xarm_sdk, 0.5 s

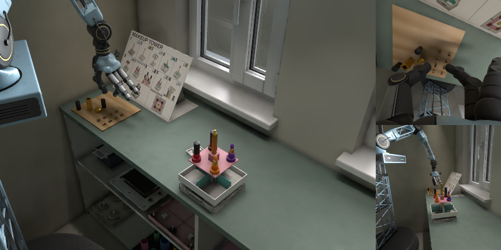R 455 425 126, 2 -4 -100, 59 -80 4, 33, tips 0 -29 176, 30 122 159, 0 27 178, -30 124 157. Base. Camera 165 -1034 1009, 33 73 -59, 91 -41 0
arm.set_servo_cartesian([455.3, 425.1, 126.0, 177.5, 0.5, 36.4])
arm.set_gripper_position(185)
arm.move_thumb(0.0, -29.4, 175.9)
arm.move_index(30.3, 122.5, 159.1)
arm.move_middle(0.0, 27.0, 178.3)
arm.move_ring(-30.3, 124.4, 157.1)
base.move(0.0, 0.0, 0.0)

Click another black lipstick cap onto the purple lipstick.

arm.set_servo_cartesian([430.0, 486.9, 89.1, 177.7, 0.0, 32.2])
arm.move_thumb(0.0, -29.4, 176.0)
arm.move_index(30.3, 125.4, 156.2)
arm.move_middle(0.0, 26.9, 178.3)
arm.move_ring(-30.3, 124.4, 157.2)
